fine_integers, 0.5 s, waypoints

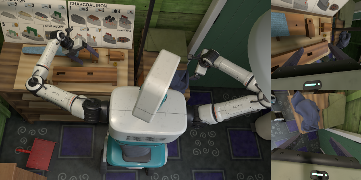R 387 -301 273, 34 -6 -94, 90 -29 34, 128. L 475 318 130, 1 -59 -81, 13 -80 58, 114. Base. Camera -305 151 1425, 41 -9 -91, 3 -99 11
38704,-30079,27292,23093,16988,3477,12800,47497,31766,12968,25074,1650,-423,11379,0,0,0

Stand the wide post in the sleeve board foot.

38808,-30008,27318,23096,16991,3475,12800,50574,28846,12968,22224,9816,-3636,11379,-14,0,3
